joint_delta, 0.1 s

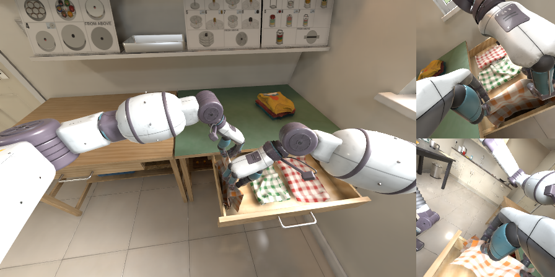R joints 64 70 -46 136 97 -55 -38, 450 -146 846, 0 16 -99, 3 99 16, 0, tips 22 49 152, 29 70 155, 6 67 153. L joints 107 23 -85 107 78 -66 -3, 593 -148 841, -1 16 -99, -6 99 16, 3, tips 23 -50 150, 30 -74 153, 6 -74 153. Torso joints 373. Base. Head -9 46. Camera 235 -12 1324, 69 -10 -72, -15 -99 0

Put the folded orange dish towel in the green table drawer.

R479505505493522529464500t501513495i500489496m500497498 L507488490491498480506497t500494498i500506498m500502499 B500500500 E499500
